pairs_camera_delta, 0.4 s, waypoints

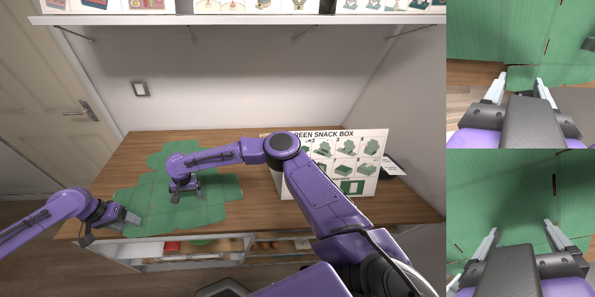R -155 209 655, 0 73 68, 99 -8 8, 94. L -351 284 555, 35 65 67, 92 -36 -13, 60. Base. Head -18 43. Camera 613, 0 -73 -68

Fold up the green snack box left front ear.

R: position x=+2 y=+5 z=+5 rotation rx=+0.1 ry=+1.0 rz=-1.1 grip=+1 | L: position x=+39 y=-37 z=-23 rotation rx=-0.5 ry=-2.2 rz=+1.9 grip=-1 | base forward=+0 left=+0 turn_left=+0.0
